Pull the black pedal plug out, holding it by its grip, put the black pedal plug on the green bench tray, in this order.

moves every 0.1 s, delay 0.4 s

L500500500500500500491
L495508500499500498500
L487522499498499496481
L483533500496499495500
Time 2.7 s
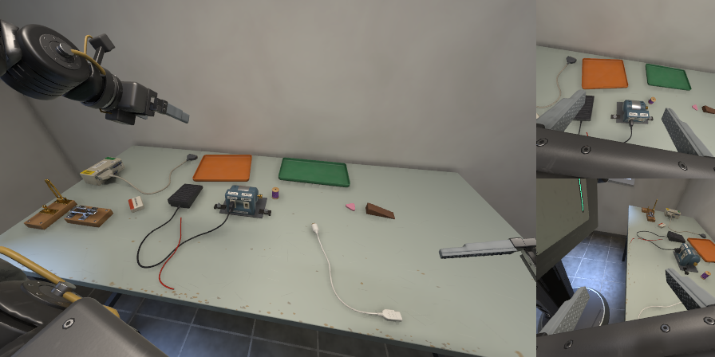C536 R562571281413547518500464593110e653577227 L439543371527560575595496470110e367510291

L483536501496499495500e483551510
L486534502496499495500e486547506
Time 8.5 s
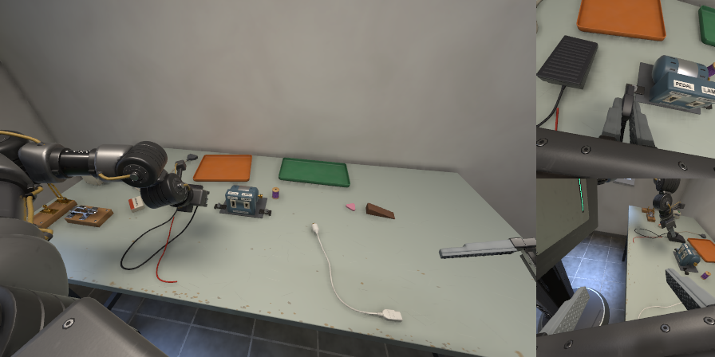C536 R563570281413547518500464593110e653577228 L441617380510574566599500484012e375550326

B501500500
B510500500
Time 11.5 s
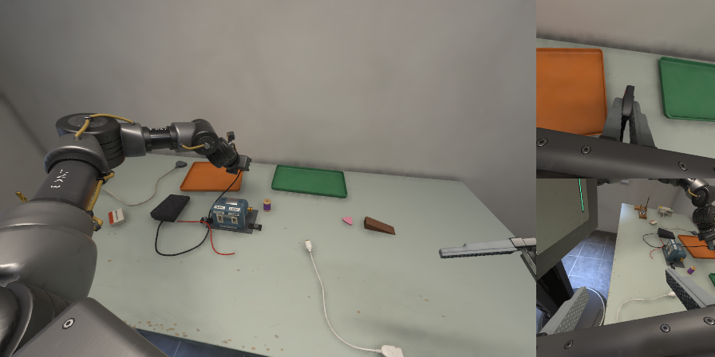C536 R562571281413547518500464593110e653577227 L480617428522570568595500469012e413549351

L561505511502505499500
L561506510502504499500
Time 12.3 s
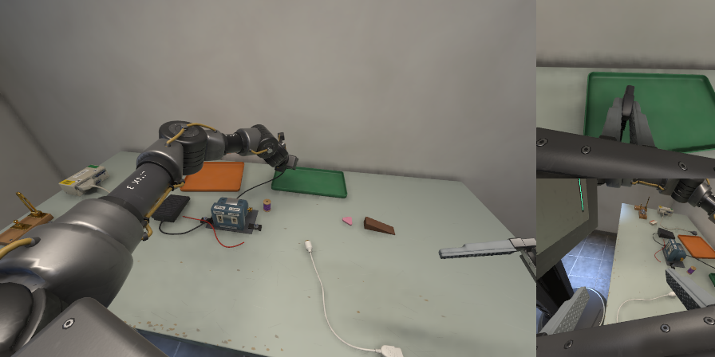C536 R562571281413547518500464593110e653577227 L526624439531567568591500459012e457559356

L498518499
L498514498
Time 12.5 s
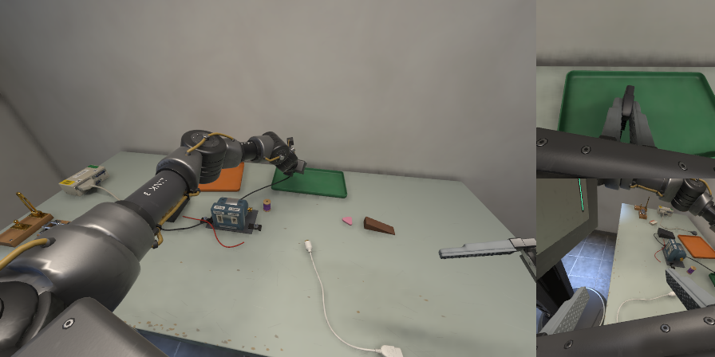C536 R562571281413547518500464593110e653577228 L532633440531566568591501458012e464564355

hold
hold
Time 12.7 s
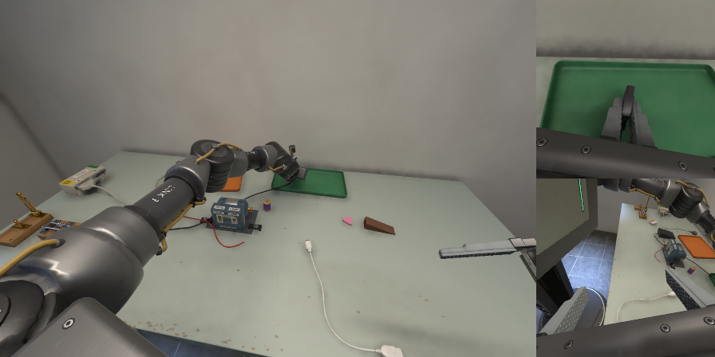C536 R562571281413547518500464593110e653577227 L532637439531566568591500458012e466569354

L499501500
hold
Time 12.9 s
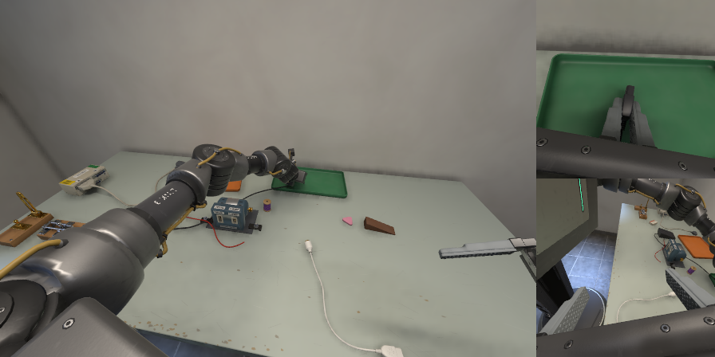C536 R562571281413547518500464593110e653577228 L532640439531566569591500458012e466570353

hold
L499501501500500500524
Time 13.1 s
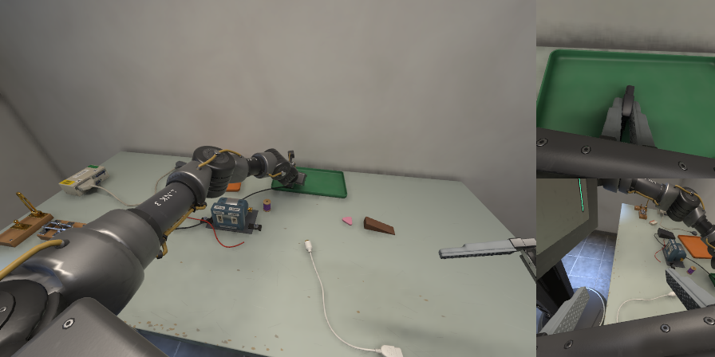C536 R562571281413547518500464593110e653577228 L532640439532566569591500458012e465571353

hold
L500501501
hold
L500495499
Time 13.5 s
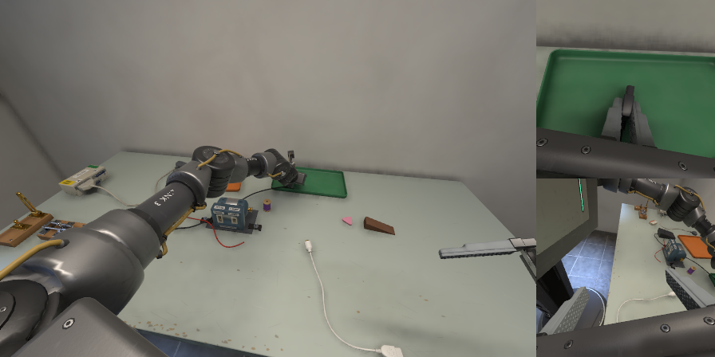C536 R562571281413547518500464593110e653577228 L532640439532566569591500458012e465571354

L499485498
L498471497500500500506e488476505
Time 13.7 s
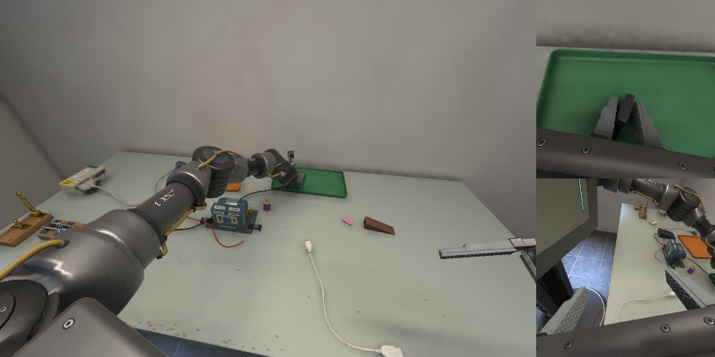C536 R562571281413547518500464593110e653577227 L531640439532566569591500458036e465571353

L495461492e482469507
L493456486500500500518e476465507
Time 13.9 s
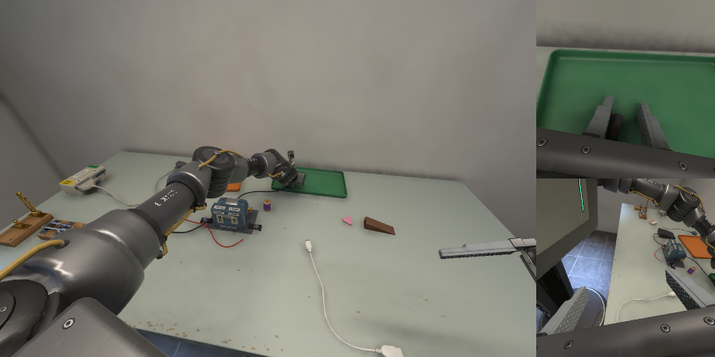C536 R562571281413547518500464593110e653577227 L531640439532566568591500458036e465571354

L490458482
L490463481499500500524
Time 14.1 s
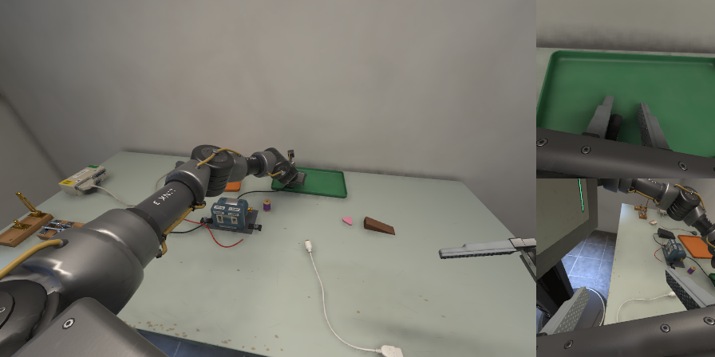C536 R562571281413547518500464593110e653577227 L531637438532566569591500458036e463567354

L491472483
L494481488
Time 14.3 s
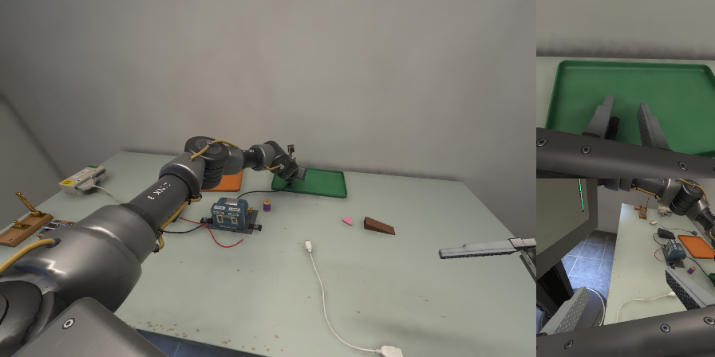C536 R562570281413547518500464593110e653577228 L530629437532565569591500458036e458560356

hold
hold
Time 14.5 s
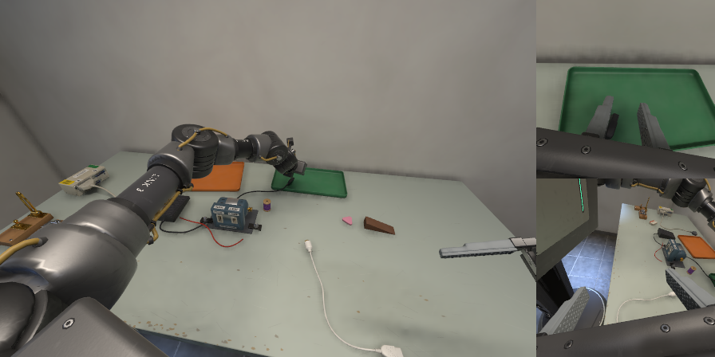C536 R562571281413547518500464593110e653577227 L528621433532565569591500458047e453554357

hold
hold
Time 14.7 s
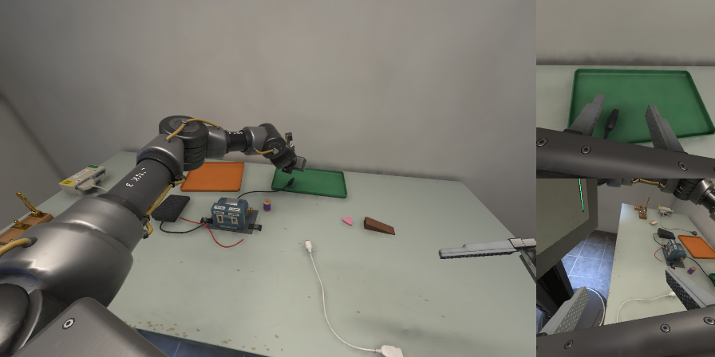C536 R562571281413547518500464593110e653577227 L527616430532566568591500458060e450551357

hold
hold
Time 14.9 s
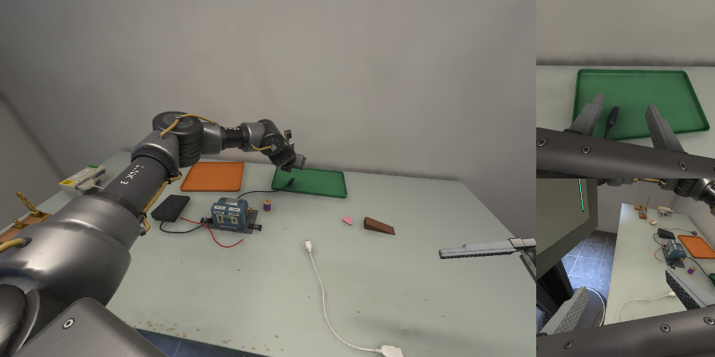C536 R562571281413547518500464593110e653577227 L526614429532566568591500458060e450551357

hold
hold
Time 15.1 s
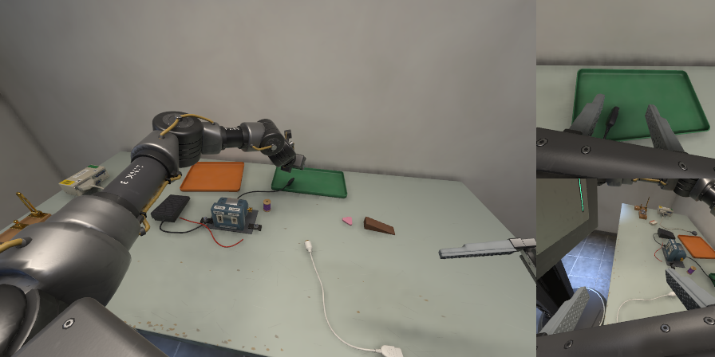C536 R562571281413547518500464593110e653577227 L526614429532566568591500458060e450551356

hold
hold
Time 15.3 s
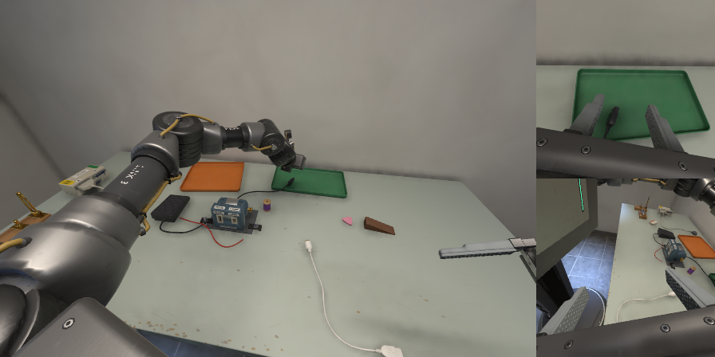C536 R562571281413547518500464593110e653577227 L526614429532566568591500458060e450551357

hold
hold
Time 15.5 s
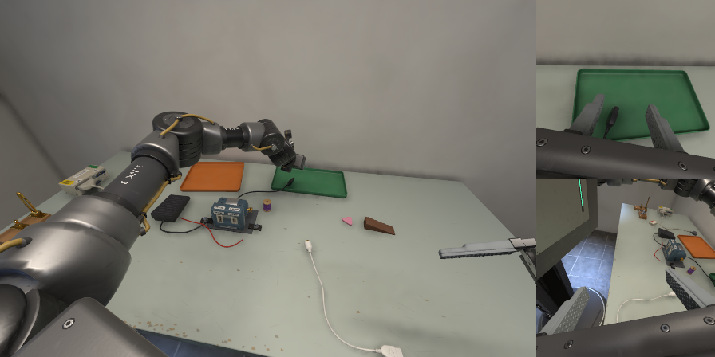C536 R562571281413547518500464593110e653577227 L526614429532566568591500458060e450551357

hold
hold
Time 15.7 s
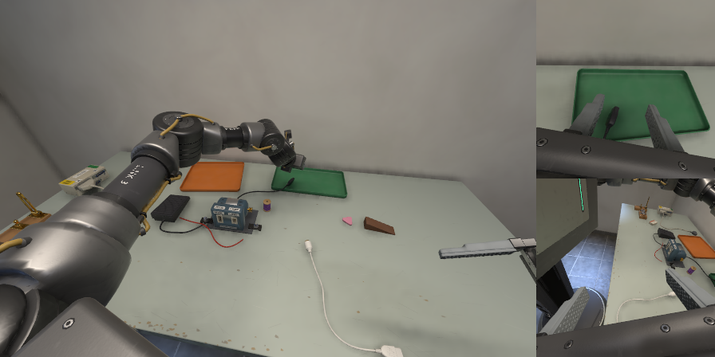C536 R562571281413547518500464593110e653577227 L526615429532566568591500458060e450551357

done
